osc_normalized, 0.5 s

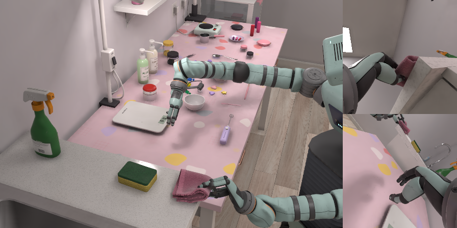R 799 -274 79, 20 11 -97, 63 75 21, 37, tips 12 15 104, 18 64 105, 3 64 105. L 914 170 170, 96 -28 -2, -1 1 -100, 0, tips 7 -33 103, 14 -46 106, 5 -38 53. Camera 1295 818 917, -34 -76 -56, -92 40 1

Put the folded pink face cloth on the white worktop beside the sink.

[0.000, 0.000, 0.000, 0.000, 0.000, 0.000, 0.09, 0.000, 0.000, 0.000, 0.000, 0.000, 0.000, 0.000, 0.000, 0.000, 0.021, 0.022, 0.002, -0.028, -0.029, 0.000, 1.00, 0.000, 0.000, 0.000, 0.000, 0.000, 0.000, 0.000, 0.000, 0.000]
